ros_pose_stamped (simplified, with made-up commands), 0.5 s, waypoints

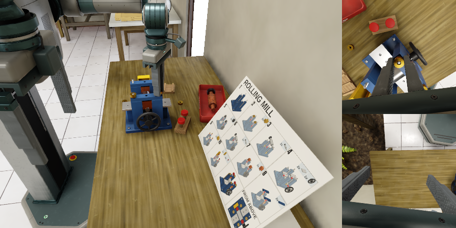R 368 -477 1139, 0 0 -100, 0 100 0, 128. L 536 -89 982, 0 0 -100, -34 -94 0, 22. Base. Camera 593 -789 1424, -1 79 -62, 100 2 0
right_pose: {position: {x: 0.3682, y: -0.4769, z: 1.1388}, orientation: {x: 0.001, y: -1.000, z: -0.001, w: 0.001}}
right_gripper: {position: 0.1280}
left_pose: {position: {x: 0.5356, y: -0.0893, z: 0.9824}, orientation: {x: -0.985, y: 0.175, z: 0.001, w: 0.000}}
left_gripper: {position: 0.0217}
base: {forward: 0.0000, left: 0.0000, turn_left: 0.000}

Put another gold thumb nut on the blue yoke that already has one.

right_pose: {position: {x: 0.3683, y: -0.4772, z: 1.1387}, orientation: {x: 0.001, y: -1.000, z: -0.001, w: 0.001}}
left_pose: {position: {x: 0.5354, y: -0.0900, z: 0.9816}, orientation: {x: -0.800, y: 0.599, z: 0.001, w: 0.001}}
left_gripper: {position: 0.0164}
